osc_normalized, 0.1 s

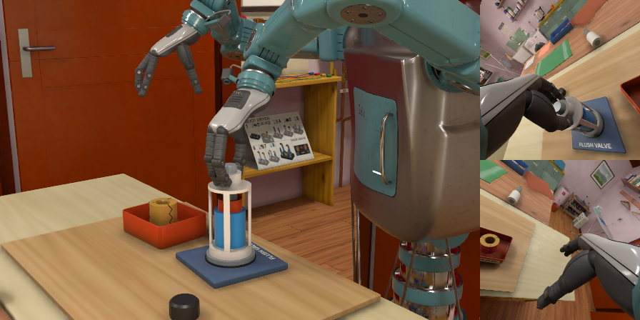R 526 -182 260, 0 0 -100, 100 0 0, 96, tips 15 -12 123, 21 106 124, 4 106 125. L 474 174 170, -1 1 -100, -70 -71 0, 34, tips 15 -22 124, 22 -72 126, 3 -70 126. Base. Camera 670 1128 447, -21 -94 -25, -98 22 -1

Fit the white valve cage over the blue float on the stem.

[0.000, 0.000, 0.000, 0.000, 0.000, 0.000, -1.00, 0.000, 0.000, 0.000, 0.000, 0.000, 0.000, 0.000, 0.000, 0.000, -0.001, 0.000, 0.057, 0.000, 0.000, 0.000, 0.22, 0.000, 0.008, 0.000, 0.000, -0.008, 0.000, -0.001, -0.014, 0.000, 0.000, 0.000, 0.000]
